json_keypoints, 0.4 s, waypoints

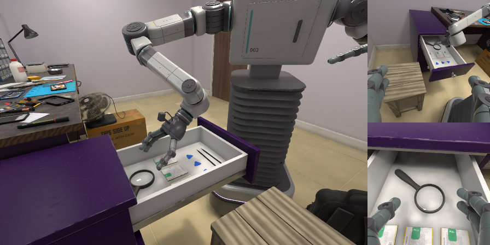R 565 -388 87, 55 -53 -65, -65 -76 7, 92, tips 0 -55 145, 12 54 147, -12 55 146. L 447 155 358, 33 -79 -51, -89 -44 11, 126, tips 0 75 145, 12 -74 147, -12 -74 147. Camera 1001 -160 423, -88 -24 -42, -25 97 -3
{"right": {"points": [499.1, -324.8, 165.1, 600.9, -345.7, 83.0, 528.2, -430.8, 91.1], "thumb": [0.0, -55.3, 145.4], "index": [11.5, 53.6, 147.0], "middle": [-11.5, 54.6, 146.4]}, "left": {"points": [407.4, 250.1, 419.9, 382.2, 122.9, 365.8, 512.3, 187.6, 350.3], "thumb": [0.0, 75.1, 145.5], "index": [11.5, -74.1, 146.5], "middle": [-11.5, -74.1, 146.5]}}

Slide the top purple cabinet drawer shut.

{"right": {"points": [461.1, -279.6, 244.6, 561.1, -294.7, 159.0, 491.3, -382.3, 166.6], "thumb": [0.0, -54.8, 145.5], "index": [11.5, 54.0, 147.0], "middle": [-11.5, 54.4, 146.5]}, "left": {"points": [407.6, 295.2, 427.2, 382.2, 168.1, 373.0, 512.4, 232.7, 357.5]}}
